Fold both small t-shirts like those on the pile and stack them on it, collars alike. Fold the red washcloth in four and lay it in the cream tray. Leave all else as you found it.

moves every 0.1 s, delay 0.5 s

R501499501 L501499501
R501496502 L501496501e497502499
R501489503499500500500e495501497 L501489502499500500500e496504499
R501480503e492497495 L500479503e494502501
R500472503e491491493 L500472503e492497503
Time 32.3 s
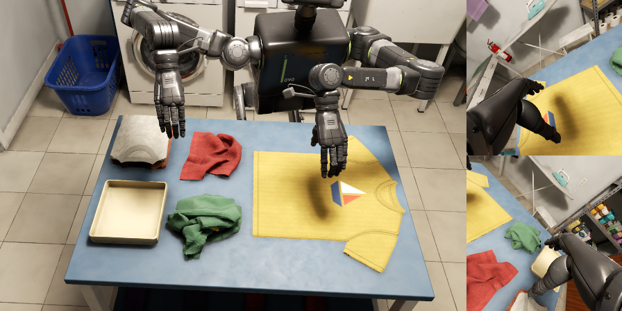C547 R470702470500600500516500401096t515488623i521606624m504606625r487607622l472604602e434675563 L567721452500600500484500599096t515512623i521394624m504394625r487393622l472396602e640685495

R500468502e493485492 L500468502e491493504
R501470501e495484492 L501471501e491491504
R502475500e496485493 L502476501e493491504
R501478500e496485495 L502479500e494490505
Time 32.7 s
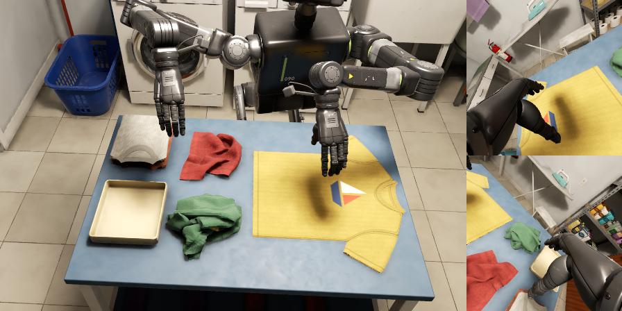C547 R470697471500600499516499401096t515488623i521606624m504606625r487607622l472604602e433674562 L567715453500600499484501599096t515512623i521394624m504394625r487393622l472396602e639686496

R502477500e496484496 L501478500e493489505
R501476500e497482495 L500477500e492489505
R502476500e497482495 L501477501e491490504
R501478499e497483495 L501479500e491493504
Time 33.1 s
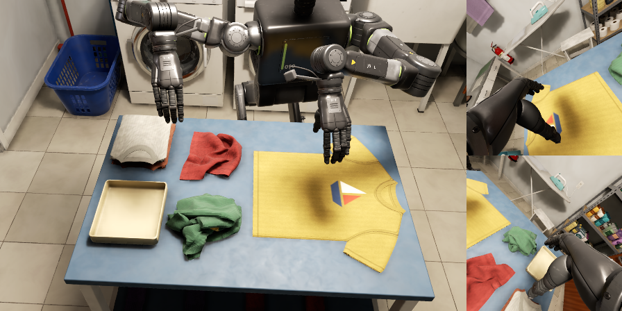C547 R469687471500600499516499401096t515488623i521606624m504606625r487607622l472604602e431668559 L567705453500600500484501599096t515512623i521394624m504394625r487393622l472396602e636683497

R502483499e497486495 L502484500e491496504
R501490499e498494495 L501492500501500500500e492504503
R502497500501500500500e499501496 L501498500e493508501
R501500500
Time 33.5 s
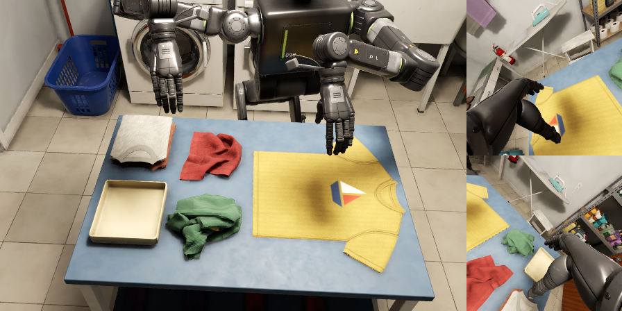C547 R469677471500600499516499401096t515488623i521606624m504606625r487607622l472604602e429661557 L567696453500600499484501599096t515512623i521394624m504394625r487393622l472396602e633678499

hold
hold
hold
L505502500t500497501i500503501m500504500r500504500l500503502
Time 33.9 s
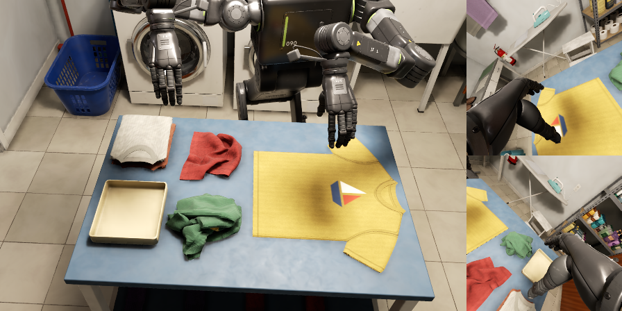C547 R469675471500600500516500401096t515488623i521606624m504606625r487607622l472604602e428658556 L567693452500600501484499599096t515512623i521394624m504394625r487393622l472396602e631679500

L510507497499501500500t500491501i500509501m500509500r500510500l500507504e511499502
L516513494t500488501i500511501m500512500r500512500l500509504e520498504
L521516493500502500500t500488500i500512500m500512500r500512500l501509504e526499506
L526522491500503501500t500489500i500511500m500512500r500512500l501508503e527506507
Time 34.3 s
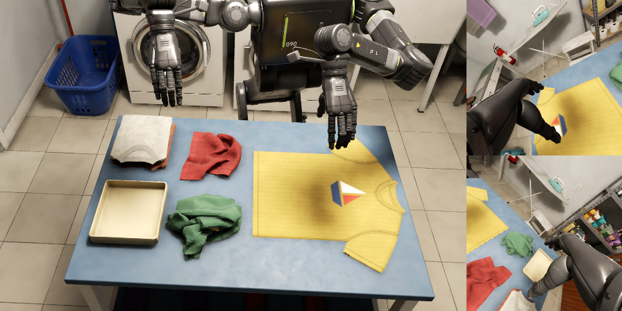C547 R469675471500600500516500401096t515488623i521606624m504606625r487607622l472604602e429658556 L567693452500600501484500599096t515512623i521394624m504394625r487393622l472396602e630680500

L531527489500504501500t500488500i500511500m500512500r500512500l500509502
L532529488500503500500t500487500i500511500m500512500r500512500l500512501
L533529488500503500500t500499500i500499500m499500500r500505500l500506500
L533528487500503500500t500488499i500505500m500503500r500504500l500505500
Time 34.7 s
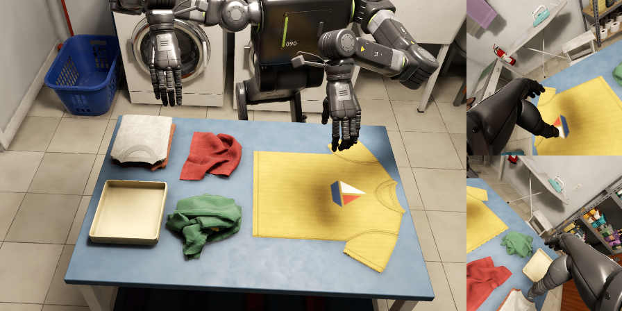C547 R469675471500600500516500401096t515488623i521606624m504606625r487607622l472604602e429658556 L572698450500600500485500599078t515500624i521407626m504406625r488406622l472405607e637679502

L533528488500504500500t499500500i500503500m500503500
L532528488499504500500t500497500m500505500r500503500l500503500
L533529488499503500500t500495499i500504499m500502499
L533529488499503500500t502477495i500511498m500505498
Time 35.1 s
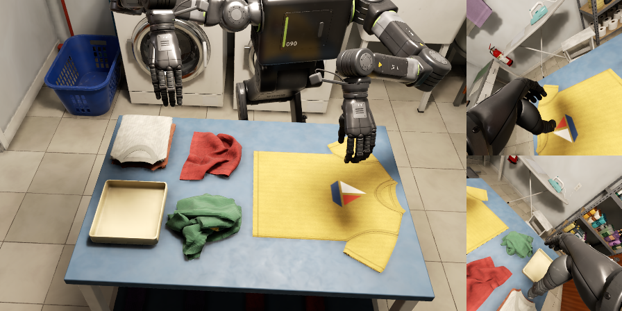C547 R470675471500600500516500401096t515488623i521606624m504606625r487607622l472604602e429658556 L584709445500600500490500599053t515487625i521419626m504419625r488420622l473418609e648686506

L533529488500503500500t500497500i500502500m500501500
L533529487500504500500t500507501m500501501e516509513
L533528487500503500500
L533529488499503500500
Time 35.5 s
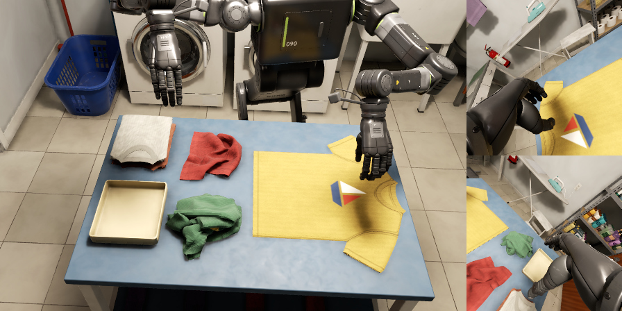C547 R469675471500600500516500401096t515488623i521606624m504606625r487607622l472604602e429658556 L598722440500600500495500600042t515480624i521424625m504422625r488423622l473421609e657692511

L531528489499503501500
L529525490500503501500
L525520491500503500500
L519515493
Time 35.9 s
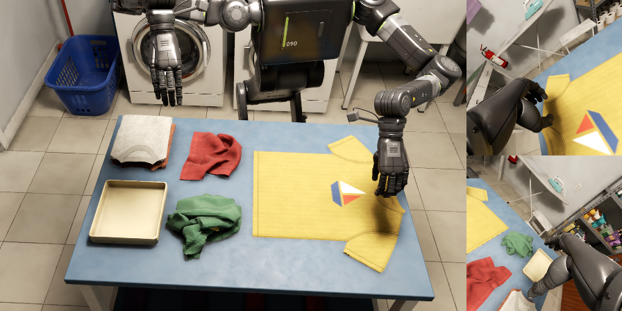C547 R469675470500600500516500401096t515488623i521606624m504606625r487607622l472604602e428658556 L609732435500600500499500600041t515480624i521425625m504424625r488423622l473421609e663697516

L513511495499501500500
L507506498
hold
hold
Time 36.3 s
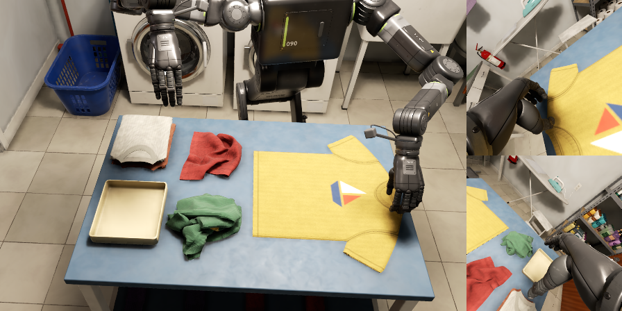C547 R470675470500600500516500401096t515488623i521606624m504606625r487607622l472604602e428658556 L620742431500600500503500600043t515482624i521424625m504424625r488423622l473421609e666700520

hold
hold
hold
hold
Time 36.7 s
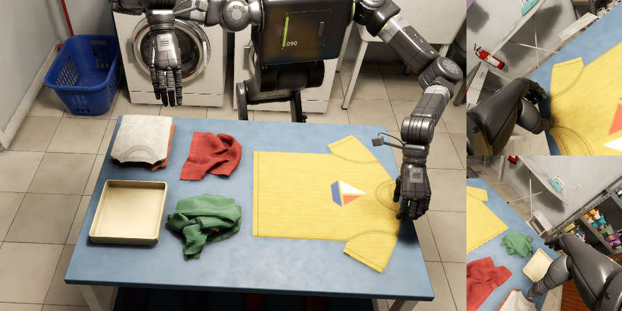C547 R469675470501600500516500401096t515488623i521606624m504606625r487607622l472604602e428658556 L623745429500600499504501600043t515482624i521424625m504424625r488423622l473421609e667702521

L501498501
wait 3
L501499501
R500501500
R499506497500502499500
R498515492501504497500e498517491
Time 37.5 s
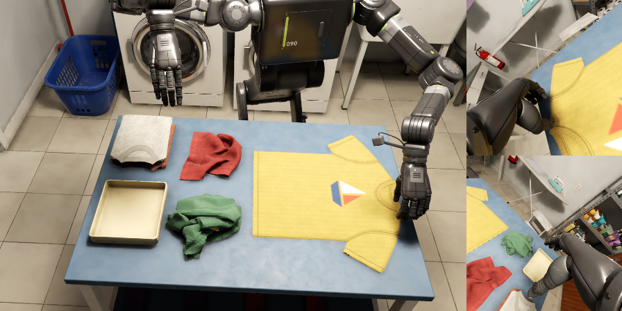C547 R469675470500600500516500401096t515488623i521606624m504606625r487607622l472604602e428658556 L623745429500600499504501600043t515482624i521424625m504424625r488423622l473421609e667702521

R497524487503507495500e497525487
R499534482504508494500e498533480
R503541477504509493500e500534476
R512547473505509494500e503541469
R521551470505509495500e509541462
R533552468505507496500e515540457
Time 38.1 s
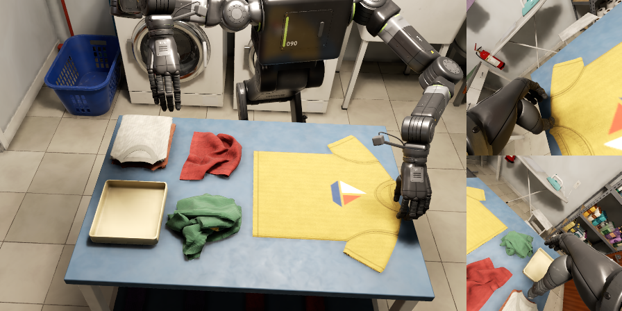C547 R468682467505600502510502400096t515488623i521606624m504606625r487607622l472604602e428663553 L623745429500600499504501600043t515482624i521424625m504424625r488423622l473421609e667702521

R544552467505506498500e521537453
R553546468503504501500e527532450
R561539470501503503500e532526449
R565531474499501505500e535519451
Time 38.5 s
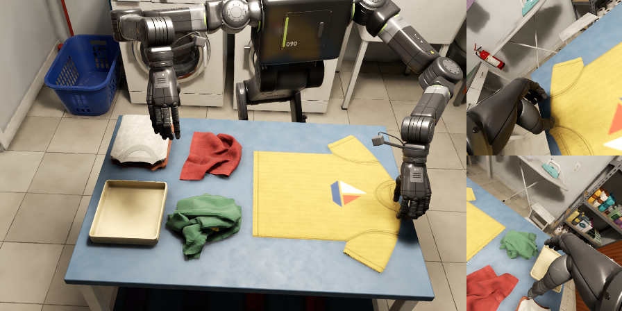C547 R474701456514599508498509400096t515488623i521606624m504606625r487607622l472604602e429678541 L623745429500600499504501600043t515482624i521424625m504424625r488423622l473421609e667701521

R565523478496500506500e537512454
R562516482494499507500e537507459
R556511486494498507500e535503465
R548506489494498506500e531499471
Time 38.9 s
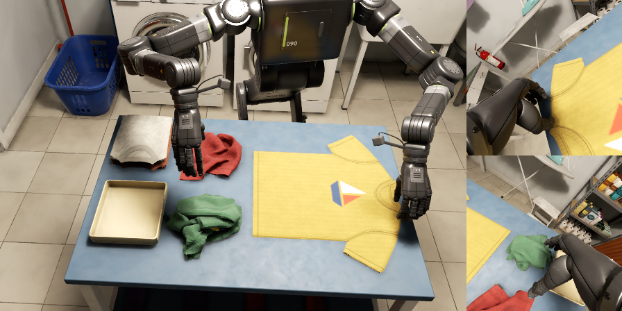C547 R494719443514598512493513401096t515488623i521606624m504606625r487607622l472604602e439691522 L623745429500600499504501600043t515482624i521424625m504424625r488423622l473421609e667702521

R538503493494498505500e525498478
R527500496495499503500e518498485
R515499499497499502500
R506498500
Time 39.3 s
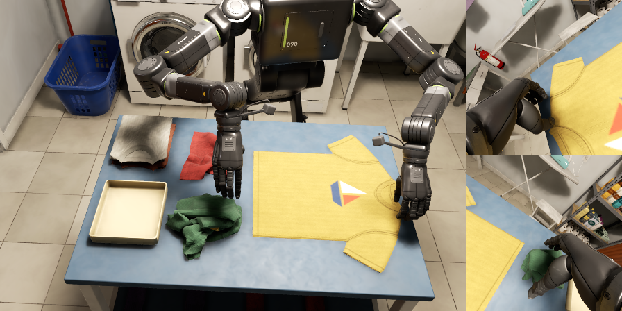C547 R515725436506600507493507400096t515488623i521606624m504606625r487607622l472604602e453695506 L623745429500600499504501600043t515482624i521424625m504424625r488423622l473421609e667702521

hold
hold
hold
hold
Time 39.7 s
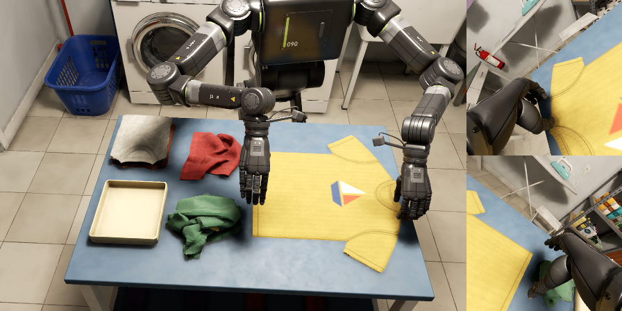C547 R526726433500600501495501400096t515488623i521606624m504606625r487607622l472604602e461694499 L623745429500600499504501600043t515482624i521424625m504424625r488423622l473421609e667701521

hold
R500498502
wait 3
R501501501t500504501i500497501m500496500r500496500l500497502 L500500501
R501504501t500509501i500491501m500491500r500491500l500493504 L500501501
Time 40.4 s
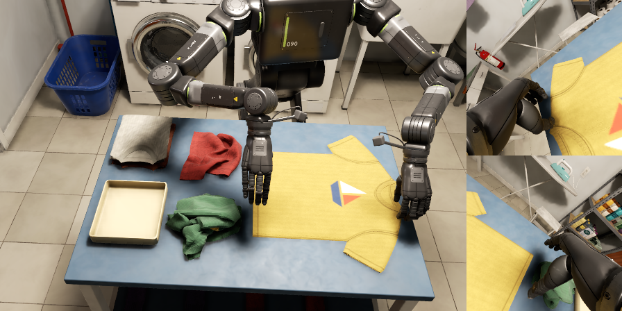C547 R526726434500600500495500400096t515488623i521606624m504606625r487607622l472604602e461694499 L623745429500600499504501600043t515482624i521424625m504424625r488423622l473421609e667702521

R501508501t500511501i500489501m500488500r500488500l500491504 L500502501
R500510501t500513500i500488500m500488500r500488500l501491504 L500503501
R500513501t500512500i500489500m500488500r500488500l501492503 L500504501
R500515502t500512500i500489500m500488500r500488500l500491502 L501505501
R500517502t500513500i500489500m500488500r500488500l500488501 L501505501
R500517501t500502500i500501500m500500499r500495500l500494500 L501506502
